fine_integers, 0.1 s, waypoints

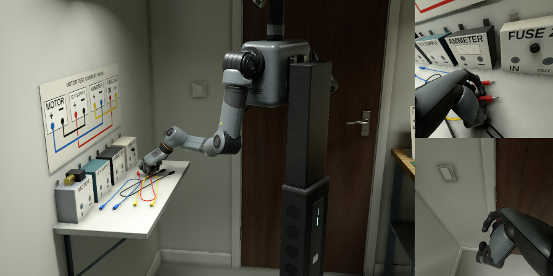R 472 -297 1113, 55 33 -76, 37 -92 -14, 11, tips 18 27 108, 26 65 109, 6 44 75, -13 40 67. L 541 253 931, 34 -19 -92, -36 -93 6, 0, tips 17 -36 107, 25 -60 108, 6 -44 72, -13 -41 64. Base. Camera -852 1542 1611, 61 -75 -27, -78 -63 -1
47158,-29724,111255,-26953,-4464,-9297,1109,1750,2718,10788,2563,6536,10903,560,4417,7492,-1311,4030,6679,54119,25294,93147,29139,-5242,5661,0,1718,-3577,10678,2513,-5958,10769,560,-4413,7185,-1319,-4052,6382,0,0,0

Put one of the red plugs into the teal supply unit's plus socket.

47122,-29830,111277,-26904,-4507,-9363,1122,1740,2709,10788,2549,6562,10935,560,4419,7503,-1312,4030,6731,54089,25279,94049,29083,-5291,5717,49,1771,-3768,10555,2513,-5616,10670,560,-4411,7032,-1311,-4106,6352,10,0,8
